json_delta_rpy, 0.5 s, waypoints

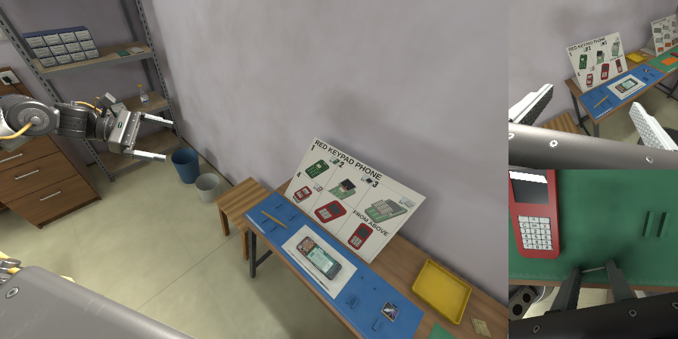R 85 -691 12, 0 0 -100, -24 -97 0, 36. L 497 416 424, 43 -82 -38, -90 -35 -26, 110. Camera 127 27 775, 68 23 -70, 32 -95 0

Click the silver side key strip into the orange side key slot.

{"right": {"position": {"x": 0.8, "y": 0.0, "z": 3.9}, "rotation": {"roll": -0.1, "pitch": 0.3, "yaw": 0.1}, "grip": 0.29}, "left": {"position": {"x": 0.2, "y": -1.0, "z": 0.4}}}
